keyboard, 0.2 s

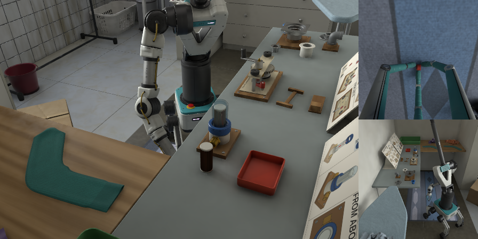R 22 1361 1177, 0 100 0, -52 0 85, 19, tips 0 -15 200, 14 8 200, -14 8 200. Base. Camera 1377, -3 56 83, 100 5 0

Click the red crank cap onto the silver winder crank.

> x18 thumb 0 3 0 index -2 -2 0 middle 3 -2 0
